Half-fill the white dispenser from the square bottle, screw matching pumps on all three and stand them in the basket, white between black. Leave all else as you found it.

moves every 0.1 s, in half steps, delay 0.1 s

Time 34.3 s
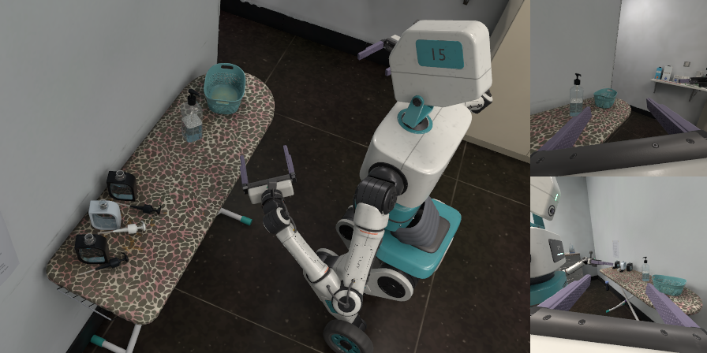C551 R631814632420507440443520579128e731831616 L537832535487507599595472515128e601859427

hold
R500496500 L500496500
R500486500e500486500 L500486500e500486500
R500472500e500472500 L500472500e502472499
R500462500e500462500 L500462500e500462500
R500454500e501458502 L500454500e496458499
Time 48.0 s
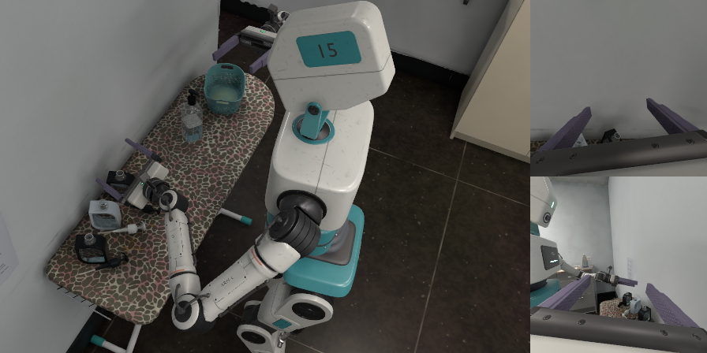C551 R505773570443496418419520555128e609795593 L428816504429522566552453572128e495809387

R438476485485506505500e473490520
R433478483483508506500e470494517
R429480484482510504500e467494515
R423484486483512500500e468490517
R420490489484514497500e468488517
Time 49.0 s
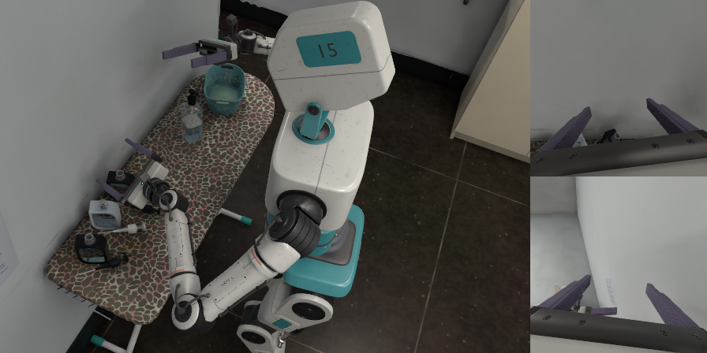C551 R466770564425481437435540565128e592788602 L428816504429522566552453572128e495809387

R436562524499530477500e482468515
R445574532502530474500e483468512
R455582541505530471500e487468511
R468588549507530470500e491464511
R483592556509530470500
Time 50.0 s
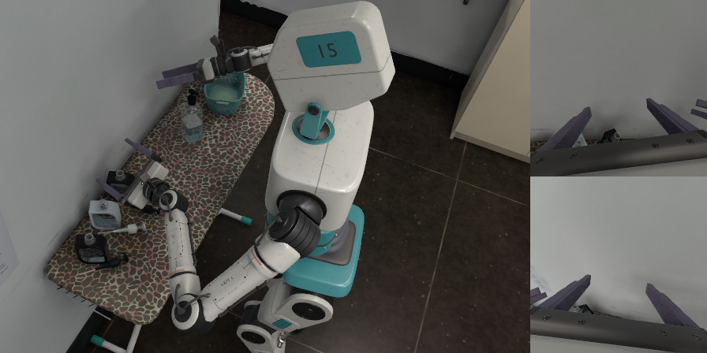C551 R452815591406532490507546589128e587771608 L428816504429522566552453572128e495809387

R533560552509518478500
R530548545508516480500
R527540535505514484500
R521528524504508488500
R513516514504504492500
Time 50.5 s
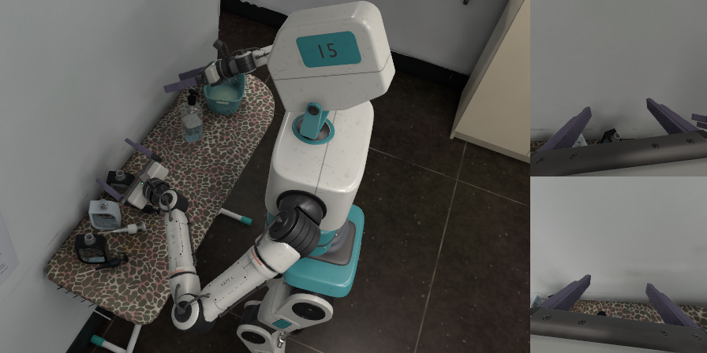C551 R459828602412547505525538589128e588768608 L428816504429522566552453572128e495809387

R506508506
R501502502500502500500
hold
R499500498
hold
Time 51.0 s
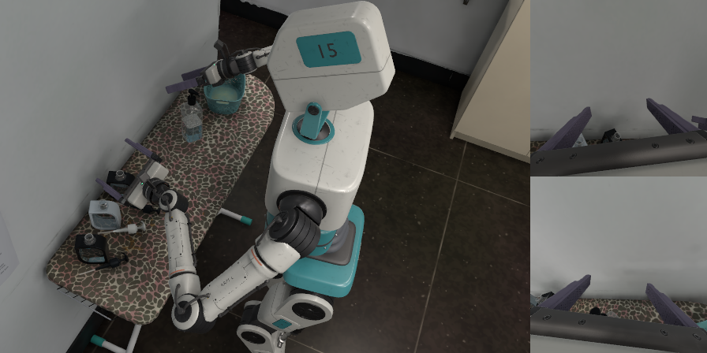C551 R460829604413549507528537589128e588767608 L428816504429522566552453572128e495809387

R506508492503504497500 L499504496496498495500
R513516483507514496488 L496510493490496491477
R524526471512528492500 L492518490481492483500
R533534461518540490500 L491528486472486474500
R541540454520544489490 L492536484466484469500
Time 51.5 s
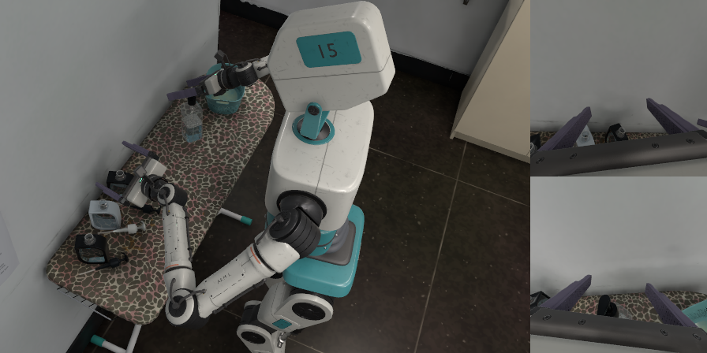C551 R465835597419552528547527584116e585775608 L426820502428540557541457581125e489804390

R545542453521546488500 L491544480466484467465
R547540452523548488500 L490546478466482467500
R550542449523550488500 L492556475460480465500
R548540450521548488500 L493564473457480462500
R537530460516536490500 L495564474462482462500
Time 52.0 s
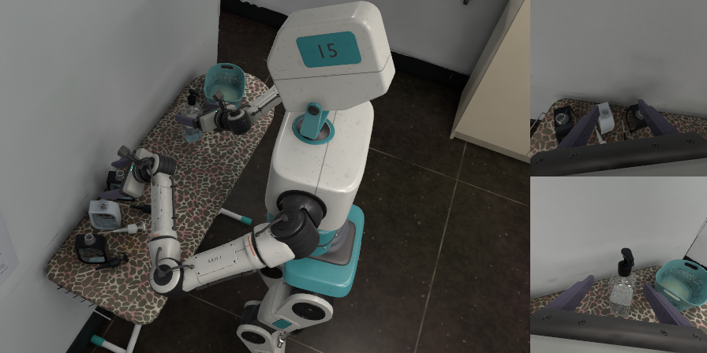C551 R479846584447549569581505558115e565807592 L424835496441577524514481597090e480795407

R524518473511524494500 L497556478468484469500
R514508487507512496500 L499542484475488477500
R505504496 L501530489482492485500
R500502500500500500500 L500514494
L499504498497498499500
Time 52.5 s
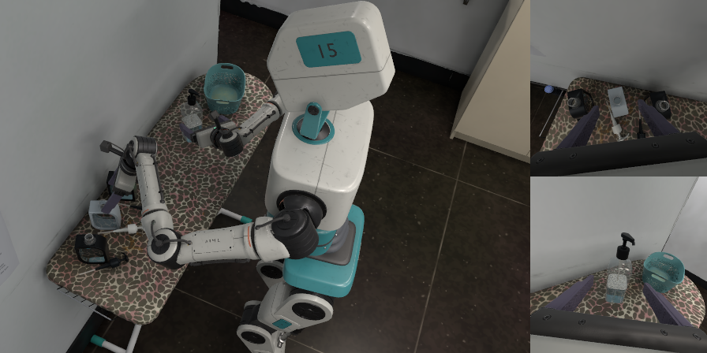C551 R482848580457547577587500549115e560813585 L423845492456590501502500600090e478792420

R500500500
hold
R499502503 L498502501
R492508513 L493514498502498499500
R484516527500498500495 L487530498500496500497
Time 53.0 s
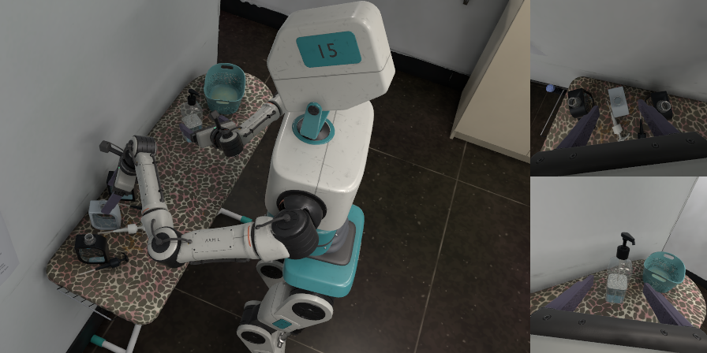C551 R481849581457547577587500549115e560813585 L423847491457590501501500600090e478792421

R477522538 L478544499500494500500
R473528545500496500492 L477552500501492502500
R472530548 L476556498501492502500
R472528548498496501492 L476554498500494500500
R476524540 L478544499500494500500
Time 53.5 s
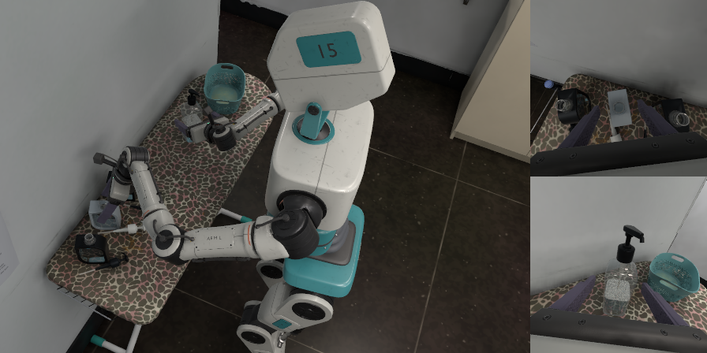C551 R475856592455547576586500551106e562810588 L417859491457590498495500600087e480795425

R483518529500496500500 L485532499501496502500
R492510513 L494516500
L497504499
R500500500 L500500500
R500500500500500500492 L500500500500498500492
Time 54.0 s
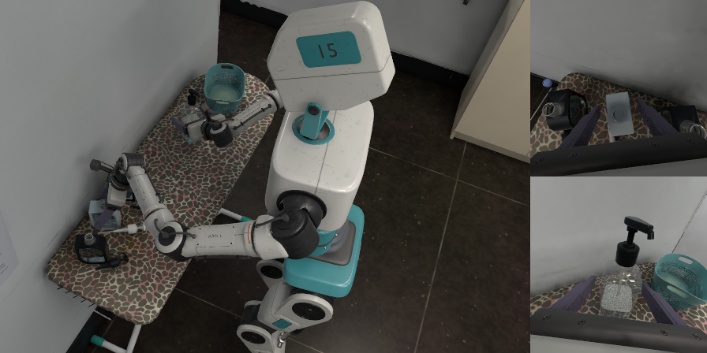C551 R472859597453547575585500553106e562809589 L414865490456590497493500600087e481797428

hold
L500500500500500500500
R500500500500500500492
L500500500500500500492
R500500500500500500492
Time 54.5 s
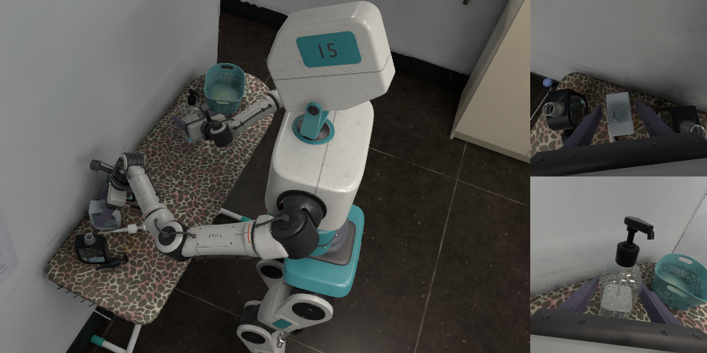C551 R472859597453547575585500553090e562809589 L414865490456590496492500600071e481797428

L500500500500500500492
R500500500500500500492
L500500500500500500492
R500500500500500500492
L500500500500500500492
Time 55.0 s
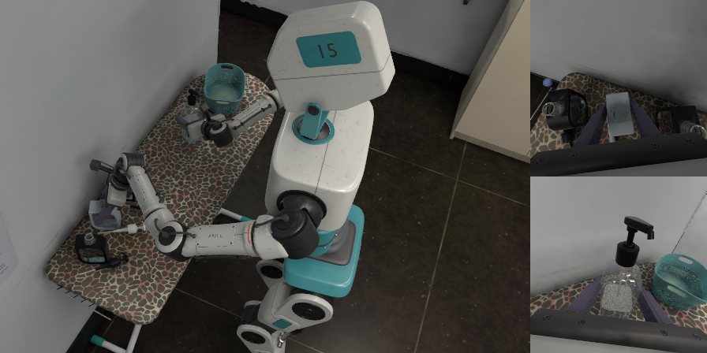C551 R472859597453547575585500553066e562809589 L414865490456590496492500600055e481797428

R500500500500500500492
L500500500500500500492
R500500500500500500492
hold
R500500500500500500492
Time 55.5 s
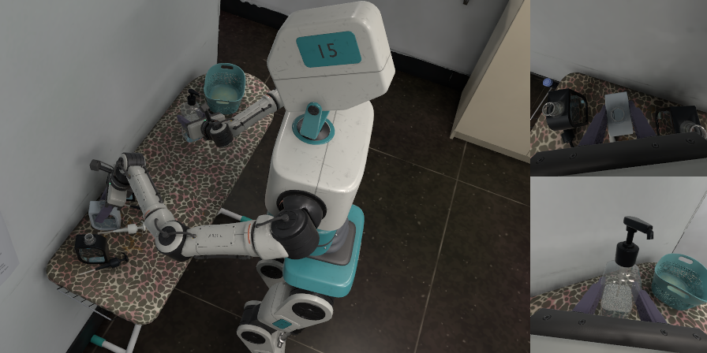C551 R472859597453547575585500553061e562809589 L414865490456590496492500600044e481797428

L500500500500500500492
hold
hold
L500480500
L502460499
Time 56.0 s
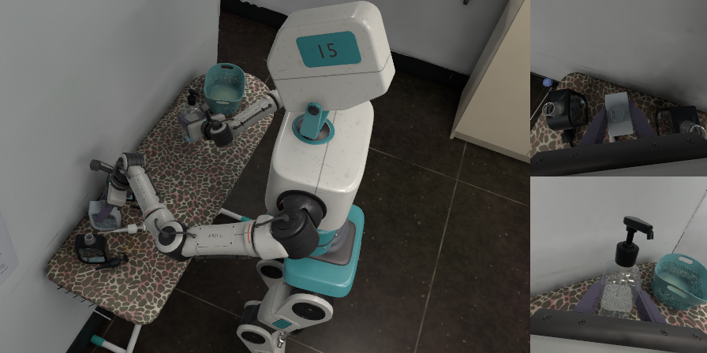C551 R472859597453547575585500553061e562809590 L414864490456590496492500600044e481796428

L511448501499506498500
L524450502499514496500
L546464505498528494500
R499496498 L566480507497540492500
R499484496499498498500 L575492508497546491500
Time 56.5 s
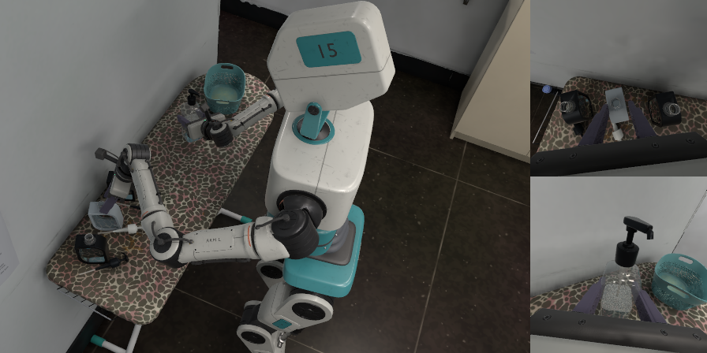C551 R472859597453547575585500553061e562809589 L424852492459591504512501599036e479794419

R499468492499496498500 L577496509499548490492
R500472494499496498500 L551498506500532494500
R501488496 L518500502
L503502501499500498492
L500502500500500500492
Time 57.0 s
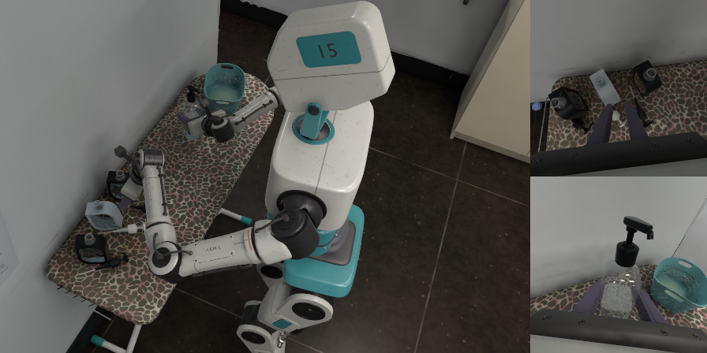C551 R472855596452548573584499555061e563807591 L435852493465593512535501594025e479795413

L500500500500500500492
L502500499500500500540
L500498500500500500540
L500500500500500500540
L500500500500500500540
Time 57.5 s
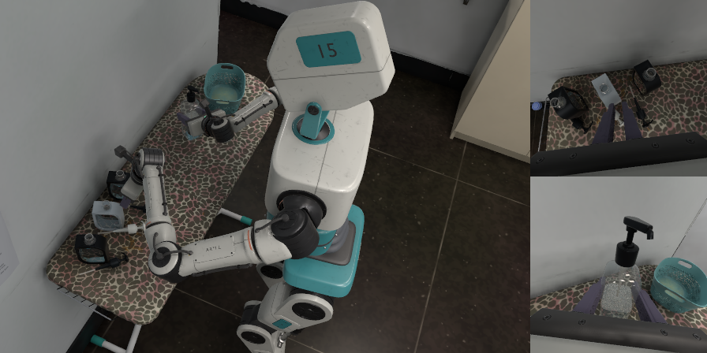C551 R472855596452548574584499555061e563807591 L435852493465593512535501594023e479795413

L500500500500500500540
L500500500500500500540
hold
hold
hold
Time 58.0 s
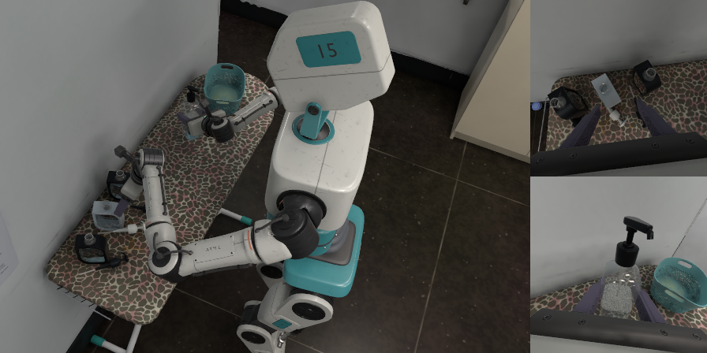C551 R472855596452548574584499555061e562807591 L435852493465593512535501594085e479795413

hold
L489502498501490502500
L477504495501478504500
L468506494502470506500
L462506494502464506500
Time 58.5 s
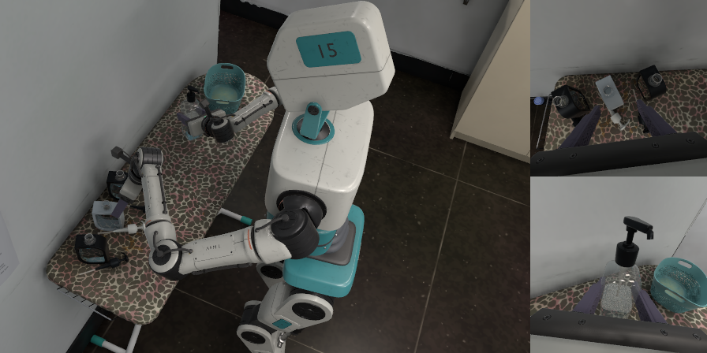C551 R472855596452548574584499555061e562807591 L430853492461592508521501598085e479796416

L459510491502464506500
L459518493501466508500
L462532494500476506500
L467544497501488504500
L474544498
